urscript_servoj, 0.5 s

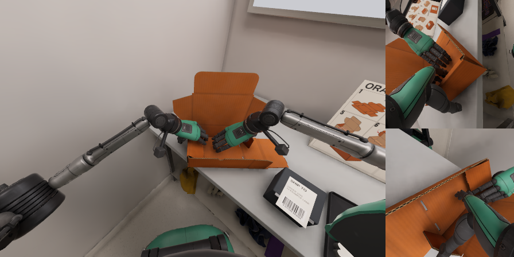R joints 35 70 -40 123 70 -68 -61, 433 -252 834, 38 -34 -86, -6 92 -39, 96, tips 15 -37 106, 21 130 107, 4 130 108, -13 131 104, -30 124 84. L joints 54 24 -60 100 63 -63 -48, 468 -65 832, 33 -6 -94, 18 98 0, 89, tips 18 -4 126, 21 -108 123, 4 -108 126, -13 -98 123, -29 -96 107. Torso joints 230. Base. Head -9 40. Camera 142 -13 1279, 66 -12 -74, -15 -99 2
servoj([0.6183, 1.2161, -0.6917, 2.1447, 1.2278, -1.1875, -1.0607]) # right
rq_move(0) # right
set_thumb([0.015, -0.037, 0.106]) # right
set_index([0.021, 0.130, 0.107]) # right
set_middle([0.004, 0.130, 0.108]) # right
set_ring([-0.013, 0.131, 0.104]) # right
set_little([-0.030, 0.124, 0.084]) # right
servoj([0.9496, 0.4240, -1.0550, 1.7502, 1.1021, -1.1021, -0.8311]) # left
rq_move(19) # left
set_thumb([0.018, -0.004, 0.126]) # left
set_index([0.021, -0.108, 0.123]) # left
set_middle([0.004, -0.108, 0.126]) # left
set_ring([-0.013, -0.098, 0.123]) # left
set_little([-0.029, -0.096, 0.107]) # left
set_torso([0.230])
set_base([0.000, 0.000, 0.0000])
set_head([-0.1568, 0.6942])

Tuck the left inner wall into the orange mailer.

servoj([0.6237, 1.1890, -0.7217, 2.1238, 1.1794, -1.2166, -1.0717]) # right
set_thumb([0.014, -0.033, 0.109]) # right
set_index([0.031, 0.125, 0.110]) # right
set_middle([0.004, 0.130, 0.109]) # right
set_ring([-0.013, 0.131, 0.105]) # right
set_little([-0.031, 0.125, 0.083]) # right
servoj([0.9536, 0.4176, -1.0562, 1.7404, 1.1019, -1.1042, -0.8311]) # left
rq_move(213) # left
set_thumb([0.022, -0.052, 0.120]) # left
set_index([0.024, -0.081, 0.128]) # left
set_middle([0.004, -0.075, 0.124]) # left
set_ring([-0.015, -0.064, 0.121]) # left
set_little([-0.029, -0.062, 0.112]) # left
set_base([0.000, 0.000, -0.0003])
